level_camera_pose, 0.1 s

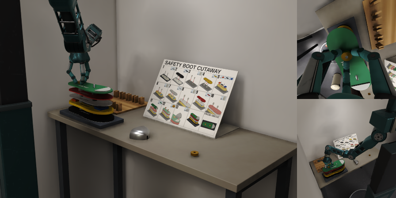R -325 428 1849, 0 100 0, 99 0 -11, 30, tips 0 -23 152, 20 12 152, -21 12 152. Base. Camera 662, 0 27 96, 100 0 0
R419607712500600500599500489030t500500500i500500500m500500500 B500500500

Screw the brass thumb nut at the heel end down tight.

R419607712500600500599500489011t500506500i493496499m505497499
